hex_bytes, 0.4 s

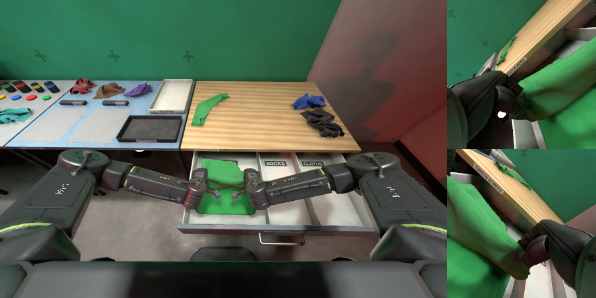R 104 627 305, 0 98 19, 1 -19 98, 3, tips 13 26 105, 18 42 105, 4 42 106, -11 40 103, -23 40 91. L -85 626 308, 0 98 19, 0 19 -98, 1, tips 18 -36 102, 18 -52 107, 4 -47 106, -11 -41 103, -23 -41 92. Base. Head 0 52. Camera 774, 0 79 61, 100 0 0

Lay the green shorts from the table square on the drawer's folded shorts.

80471B8A78C67FD802FFF8008008008008008008008008008008008008008008008028E78AA75D800803FFF800800800800800800800800800800800800800800800800800800800800
